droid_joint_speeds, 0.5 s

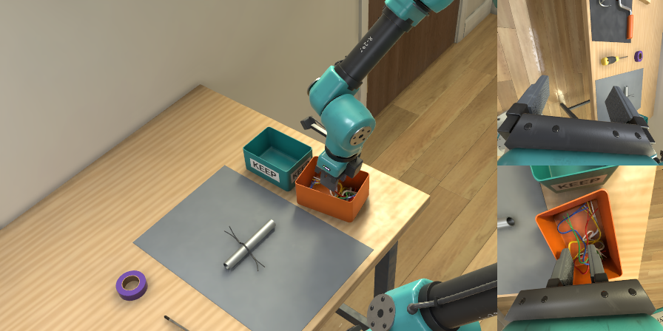R joints -8 44 97 133 -41 71, 622 -121 883, 19 -12 -97, -48 -88 2, 26. L joints 14 18 118 80 -9 124, 546 383 967, 65 8 -76, 60 -67 44, 94. Camera 502 836 1879, 22 -68 -70, -97 -20 -11

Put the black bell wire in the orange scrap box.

[-0.16, 0.22, -0.50, -0.01, -0.24, 0.06, 0.69, 0.00, 0.00, 0.00, 0.00, 0.00, 0.00, 0.00]
